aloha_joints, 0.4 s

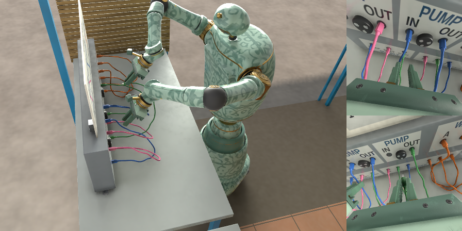R joints 132 17 -118 103 -127 79 -108, 581 -71 236, 64 -7 -76, -11 -99 0, 12. L joints 122 25 -122 95 -128 58 -119, 645 119 169, 64 -7 -77, -10 -99 0, 22. Torso joints 297. Base. Camera 797 1053 1157, -27 -65 -71, -94 35 3
[2.130, 0.445, -2.130, 1.657, -2.227, 1.019, -2.081, 0.20, 2.308, 0.300, -2.052, 1.790, -2.210, 1.386, -1.877, 0.10, 0.297, 0.000, 0.000, 0.000]

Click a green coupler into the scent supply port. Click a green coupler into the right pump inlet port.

[2.311, 0.528, -2.139, 1.852, -2.196, 1.200, -2.021, 0.26, 2.211, 0.159, -2.043, 1.531, -2.175, 1.338, -1.960, 0.00, 0.297, 0.000, 0.000, 0.000]
